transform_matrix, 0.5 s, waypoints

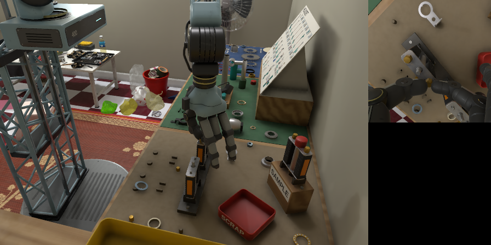R 610 -263 884, 0 0 -100, 65 -76 0, 5, tips 0 -16 158, 30 98 175, 0 13 160, -30 99 175. Base. Camera 634 -916 1359, -10 84 -54, 99 12 0
matrix: 0.764 0.645 0.003 0.610 0.645 -0.764 0.001 -0.263 0.003 0.001 -1.000 0.884; gripper: 0.005; thumb: 0.000 -0.016 0.158; index: 0.030 0.098 0.175; middle: 0.000 0.013 0.160; ring: -0.030 0.099 0.175
base: 0.000 0.000 0.000

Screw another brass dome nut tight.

matrix: 0.793 0.609 0.002 0.609 0.609 -0.793 0.001 -0.264 0.002 0.001 -1.000 0.884; gripper: 0.007; thumb: 0.000 -0.017 0.158; middle: 0.000 0.014 0.160; ring: -0.030 0.100 0.175
